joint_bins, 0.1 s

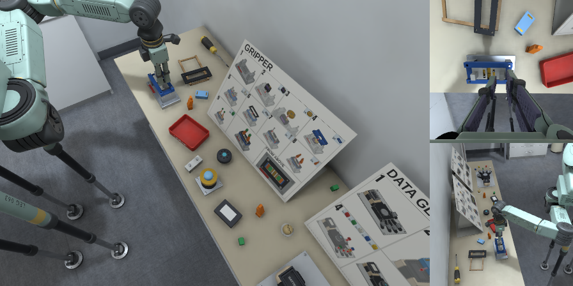R joints -96 108 80 120 69 89 -44, 564 213 118, 0 0 -100, 30 -95 0, 19. Torso joints 618. Base. Camera 593 -457 784, 12 48 -87, 97 -23 0

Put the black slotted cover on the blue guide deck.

129 128 129 125 128 128 130 41 128 128 128 128
